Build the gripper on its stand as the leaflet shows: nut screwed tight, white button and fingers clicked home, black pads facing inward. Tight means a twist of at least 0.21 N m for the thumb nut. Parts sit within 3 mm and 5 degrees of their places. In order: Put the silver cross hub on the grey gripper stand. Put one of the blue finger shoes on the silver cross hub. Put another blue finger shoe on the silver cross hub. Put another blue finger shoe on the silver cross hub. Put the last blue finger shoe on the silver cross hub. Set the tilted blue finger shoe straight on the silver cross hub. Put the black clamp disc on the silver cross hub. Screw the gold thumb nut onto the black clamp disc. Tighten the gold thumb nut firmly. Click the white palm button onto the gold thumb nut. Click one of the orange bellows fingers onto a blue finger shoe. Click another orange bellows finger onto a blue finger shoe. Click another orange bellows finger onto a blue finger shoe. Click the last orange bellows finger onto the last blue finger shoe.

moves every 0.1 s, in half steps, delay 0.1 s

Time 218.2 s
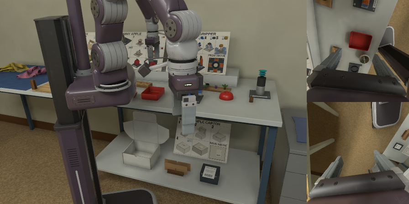C523 R514573383500600501486499599094e481472425 L496582603500600500465500407094e465473568

done
